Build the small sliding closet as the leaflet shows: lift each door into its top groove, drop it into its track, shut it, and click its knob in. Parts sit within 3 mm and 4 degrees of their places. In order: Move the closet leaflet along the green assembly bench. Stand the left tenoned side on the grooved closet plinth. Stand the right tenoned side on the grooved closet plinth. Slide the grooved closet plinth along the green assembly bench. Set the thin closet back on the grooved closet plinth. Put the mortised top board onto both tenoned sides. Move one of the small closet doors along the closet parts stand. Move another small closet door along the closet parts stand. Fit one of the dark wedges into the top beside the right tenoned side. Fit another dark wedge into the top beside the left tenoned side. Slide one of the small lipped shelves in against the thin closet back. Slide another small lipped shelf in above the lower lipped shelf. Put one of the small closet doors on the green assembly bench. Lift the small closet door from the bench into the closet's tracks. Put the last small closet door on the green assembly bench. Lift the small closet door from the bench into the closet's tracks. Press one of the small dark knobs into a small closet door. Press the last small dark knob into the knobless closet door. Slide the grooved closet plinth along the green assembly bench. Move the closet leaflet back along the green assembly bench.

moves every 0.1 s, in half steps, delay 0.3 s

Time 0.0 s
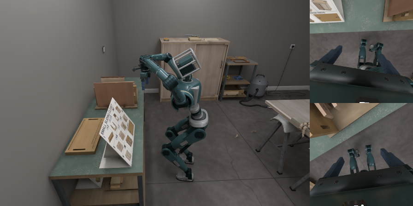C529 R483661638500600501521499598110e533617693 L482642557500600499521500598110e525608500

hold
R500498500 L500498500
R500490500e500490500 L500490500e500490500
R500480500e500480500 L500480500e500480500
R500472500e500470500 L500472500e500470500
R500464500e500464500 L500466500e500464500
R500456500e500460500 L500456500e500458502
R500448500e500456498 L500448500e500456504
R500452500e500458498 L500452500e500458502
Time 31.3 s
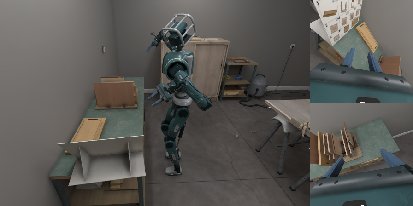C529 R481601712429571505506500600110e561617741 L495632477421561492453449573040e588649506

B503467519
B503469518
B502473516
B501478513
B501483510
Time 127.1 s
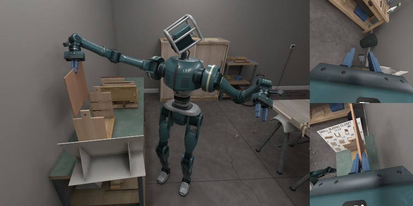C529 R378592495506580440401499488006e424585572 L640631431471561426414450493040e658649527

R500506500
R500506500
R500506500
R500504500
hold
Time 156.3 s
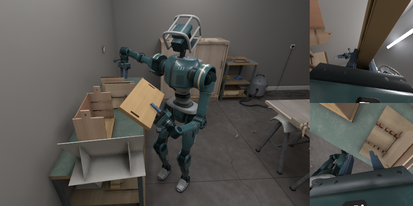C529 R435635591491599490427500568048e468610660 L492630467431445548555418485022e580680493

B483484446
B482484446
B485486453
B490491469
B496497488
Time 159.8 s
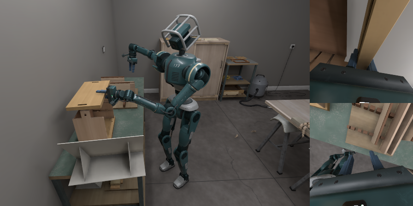C529 R446635630489599493444500583048e494610690 L406628498402504520496400501022e526659498

L507514501
L504500501501500508500
hold
L502494501502500507500
L502494501
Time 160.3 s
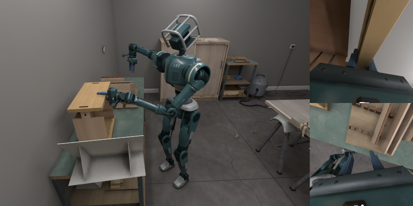C529 R446635630489599493444500583048e494610690 L406631498402501519499400500022e528661499

L503494503502500507500
L503492503
hold
hold
hold
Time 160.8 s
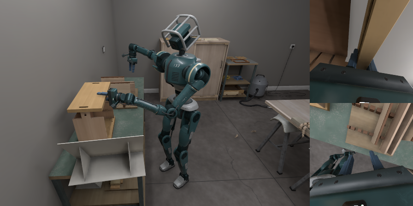C529 R446635630489599493444500583048e494610690 L406631498402499520501400499022e528662498

L503490503499500507500
L505488504
L505488504
hold
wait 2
L502494501502500504500
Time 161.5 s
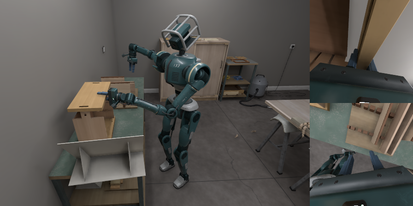C529 R446634630489599493443500583048e494610690 L407631498402499520501400500022e528662499

L502496501502500501500
L500498503
L502500501
L502502501
L503502500
L503500503
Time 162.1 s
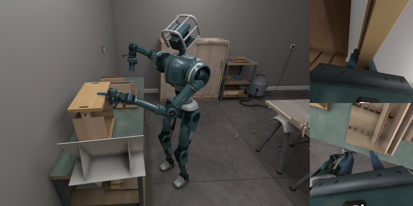C529 R446635630489599493443500583048e494610690 L406631499402500520500400499022e528662499

L503502503
hold
L502496501
hold
hold
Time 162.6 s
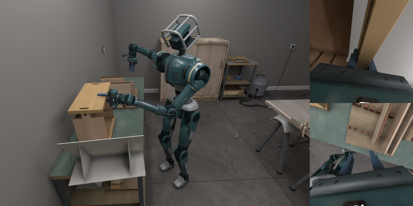C529 R446634630489599493443500583048e494610690 L407633499402499519500400498022e529662499

hold
hold
L503506503
L503522500
L503534500
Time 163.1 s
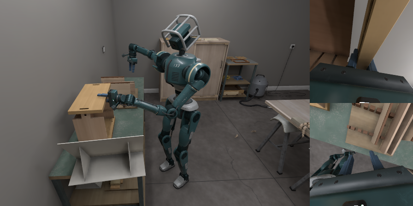C529 R446635630489599493444500583048e494610690 L406634498402501519499400500022e529662499

L503528500
L503524500
L503514500
L503510500
L503512500500500497510
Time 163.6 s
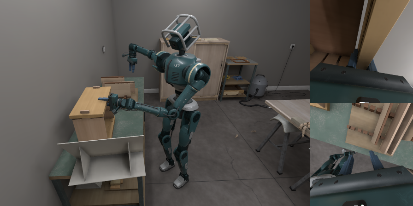C529 R446635630489599493444500583048e494610690 L407642498402500520500400499022e531664498

L503502500500500500509
hold
hold
hold
hold
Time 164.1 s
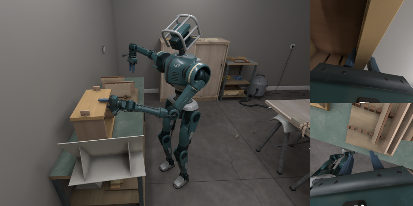C529 R447634630489599493443500583048e494609690 L407644498402500519500400499031e532664498

hold
hold
L499506502
L499508502
L500506500
hold
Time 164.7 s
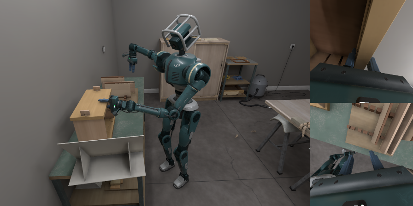C529 R447634630489599493443500583048e494609690 L407645498402500520500400499031e532665498

hold
hold
L500500500500500500469
hold
hold
hold
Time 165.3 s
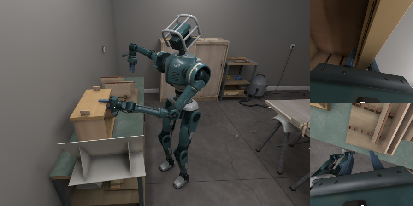C529 R447634630489599493444500583048e494610690 L407646498402500520500400499031e532665498

hold
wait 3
L498504499
L498506499504500501510
L498508499504500501509
L498502499
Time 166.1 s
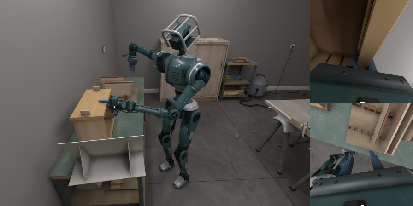C529 R447634630489599493443500583048e494609690 L407645498402501520499400500022e532665498

hold
hold
hold
hold
hold
L501498498
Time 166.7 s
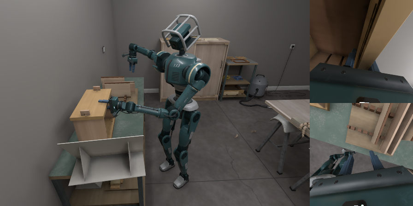C529 R447634630489599493443500583048e494610690 L407646498402500520500400498031e532665498

hold
L500498500
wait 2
R466524513498514506482 L525500495500502500511
R430548526497528510500 L553500489
R421556531496532512500 L579502485
R421554531497534513500 L596498480497500500500
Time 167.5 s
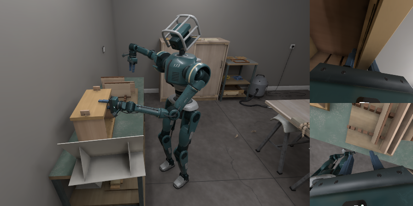C529 R446635630488599493444499583048e494609690 L407646498402500520500400498031e532665498

R421554531497534513500 L601492474490500497500
R421554531496532515500e490502497 L601486469482502493500
R423550530496530515500e484504495 L596480465475502490500
R432544527497528513500 L594476461470502486500
R458530517498518509500 L595476459467504486500
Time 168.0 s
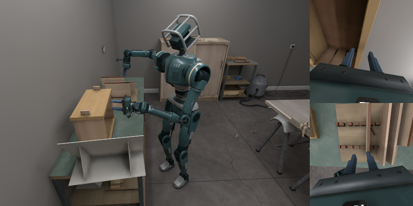C529 R424650638476597495473498596030e494608690 L431645492402503520498400504042e550674495

R481514508499508504500 L597474458467504486500
R493502502500504503500 L597474458467504486500
R497500500 L597474458466504485500
L597474458466502485500
L595472456466502485500
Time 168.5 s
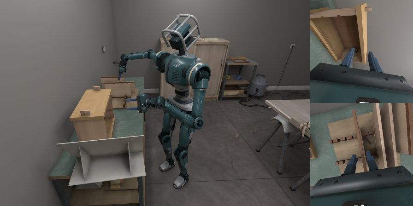C529 R412659643468595498490499599030e491608689 L458639481404521519486406532042e569671480

L596472455466504485500
L598474456467504486500e583446467
L598474456467502486500e580450481
L595474456467502483500e571454489
L595474456468502482500
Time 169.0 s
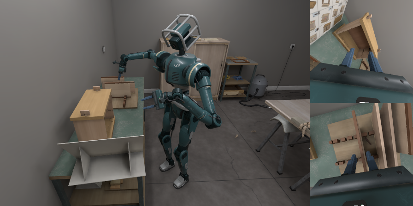C529 R412659643467594498490499600030e490608689 L485631469409539511475424560042e591658464

L596474455470500480500
L595474456471498476500
L590470460472496474500
L580462465471494476500
L571452470472492477500
